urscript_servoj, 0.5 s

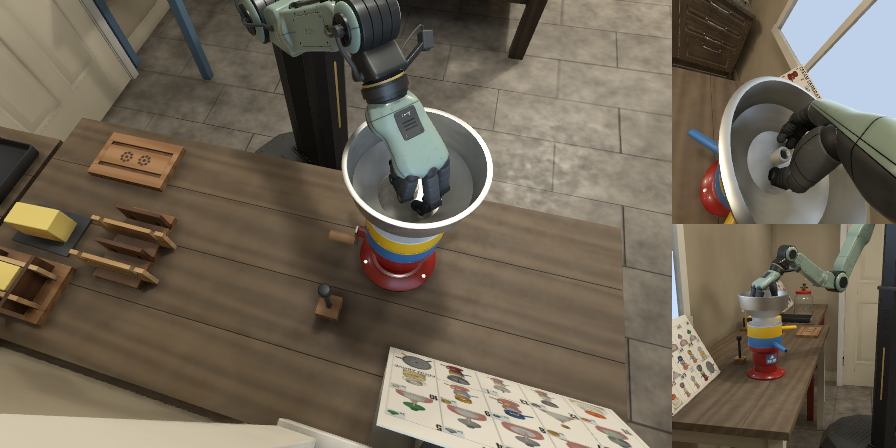R joints -82 28 93 -5 -83 2, 169 660 292, 5 1 -100, 21 98 2, 44, tips 19 24 148, 31 87 150, 8 88 150, -13 48 80. Torso joints 779. Base. Camera 476 863 847, -27 -38 -88, -74 67 -6
servoj([-1.4396, 0.4937, 1.6282, -0.0876, -1.4547, 0.0395])
rq_move(157)
set_thumb([0.019, 0.024, 0.148])
set_index([0.031, 0.087, 0.150])
set_middle([0.008, 0.088, 0.150])
set_ring([-0.013, 0.048, 0.080])
set_torso([0.779])
set_base([0.000, 0.000, 0.0000])

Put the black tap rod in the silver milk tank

servoj([-1.4396, 0.5323, 1.6690, -0.0871, -1.5338, 0.0326])
rq_move(156)
set_thumb([0.019, 0.024, 0.149])
set_ring([-0.013, 0.049, 0.080])
